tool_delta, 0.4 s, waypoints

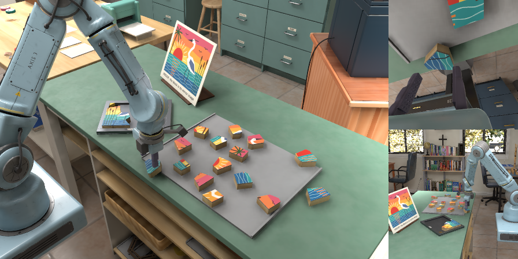R -122 694 792, 0 100 0, 60 0 -80, 57. Base. Camera 754, 0 59 81, 100 1 0

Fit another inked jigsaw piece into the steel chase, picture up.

R500499504500506499500 B500500500
